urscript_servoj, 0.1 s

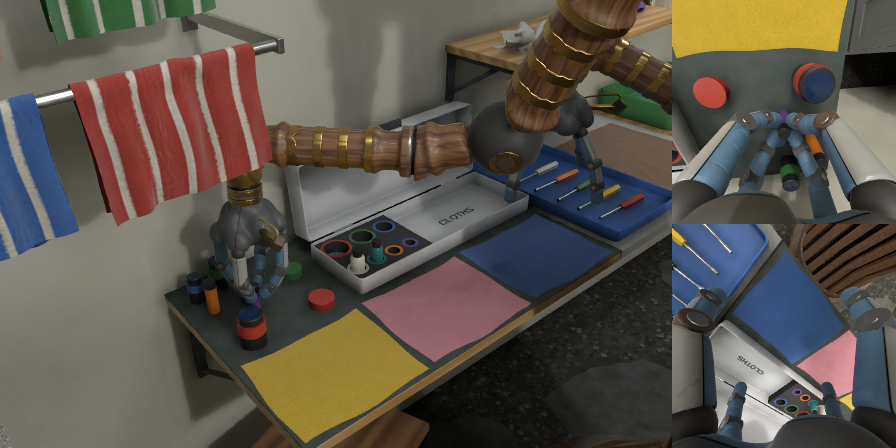R joints -20 -9 -8 124 -1 -115 -63, 401 -64 950, 0 0 -100, 0 100 0, 195, tips 0 -110 179, 109 0 179, 0 109 179, -109 0 179. L joints -17 26 63 80 -26 -91 -92, 597 505 843, -3 6 -100, -66 74 6, 15, tips 0 18 179, 17 0 180, 0 -17 179, -17 1 180. Torso joints 567. Base. Camera -261 929 1541, 70 -50 -52, -60 -80 -5
servoj([-0.3517, -0.1550, -0.1371, 2.1624, -0.0242, -2.0079, -1.0939]) # right
rq_move(0) # right
set_thumb([0.000, -0.110, 0.179]) # right
set_index([0.109, 0.000, 0.179]) # right
set_middle([0.000, 0.109, 0.179]) # right
set_ring([-0.109, 0.000, 0.179]) # right
servoj([-0.3032, 0.4506, 1.0990, 1.3932, -0.4592, -1.5864, -1.6106]) # left
rq_move(236) # left
set_thumb([0.000, 0.018, 0.179]) # left
set_index([0.017, 0.000, 0.180]) # left
set_middle([0.000, -0.017, 0.179]) # left
set_ring([-0.017, 0.001, 0.180]) # left
set_torso([0.567])
set_base([0.000, 0.000, 0.0000])

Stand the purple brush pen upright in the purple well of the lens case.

servoj([-0.3028, 0.4506, 1.0990, 1.3923, -0.4593, -1.5857, -1.6105]) # left
rq_move(255) # left
set_thumb([0.000, 0.009, 0.175]) # left
set_index([0.005, 0.000, 0.172]) # left
set_middle([0.000, -0.003, 0.171]) # left
set_ring([-0.002, 0.000, 0.172]) # left
set_base([0.000, 0.000, -0.0003])
